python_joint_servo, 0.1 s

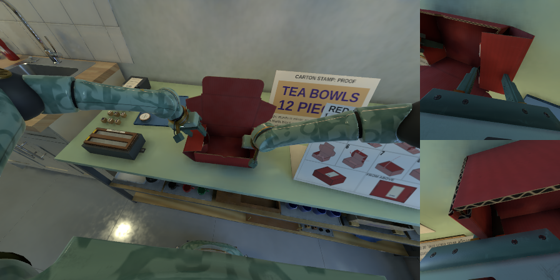R joints 97 27 -124 102 64 -66 117, 541 -143 25, 48 -2 -88, 3 100 -1, 9. L joints 100 36 -112 100 96 -51 76, 531 100 95, 24 -36 -90, 13 93 -34, 55. Torso joints 310. Base. Head 6 52. Camera 150 8 540, 62 6 -78, 10 -100 0
right.servo_j([1.702, 0.476, -2.169, 1.772, 1.124, -1.148, 2.034])
right.gripper.move(0.009)
left.servo_j([1.737, 0.636, -1.948, 1.754, 1.667, -0.894, 1.324])
left.gripper.move(0.055)
torso.move(0.310)
base.move(0.000, 0.000, 0.000)
head.move(0.100, 0.901)

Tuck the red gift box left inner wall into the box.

right.servo_j([1.686, 0.469, -2.170, 1.764, 1.099, -1.144, 2.046])
right.gripper.move(0.007)
left.servo_j([1.718, 0.678, -1.929, 1.764, 1.690, -0.859, 1.257])
left.gripper.move(0.049)
head.move(0.098, 0.901)
